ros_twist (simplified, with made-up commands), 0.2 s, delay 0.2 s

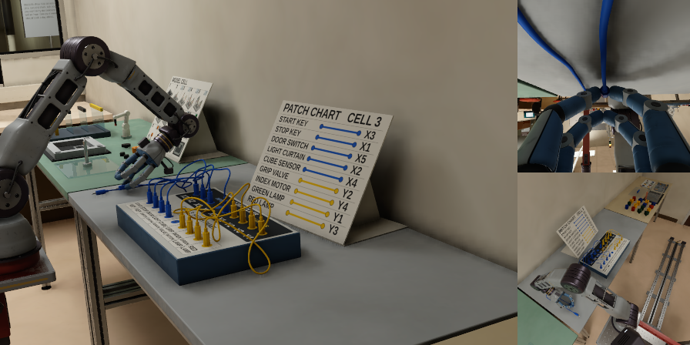R 677 128 38, -83 -8 -56, 9 -100 1, 8, tips 18 -10 147, 18 14 146, -18 5 146, -18 -7 146. Base. Camera 219 -1824 510, 41 88 -23, 90 -43 -6

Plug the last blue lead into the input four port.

twist: {linear: {x: -0.012, y: -0.004, z: 0.231}, angular: {x: 0.04, y: -0.57, z: 0.00}}
gripper: {position: 0.000}
thumb: {thumb_x: 0.000, thumb_y: -0.005, thumb_z: 0.005}
index: {index_x: 0.000, index_y: 0.006, index_z: 0.001}
middle: {middle_x: 0.000, middle_y: 0.005, middle_z: 0.005}
ring: {ring_x: 0.000, ring_y: -0.005, ring_z: 0.005}
cmd_vel: {linear: {x: 0.000, y: 0.000}, angular: {z: 0.00}}
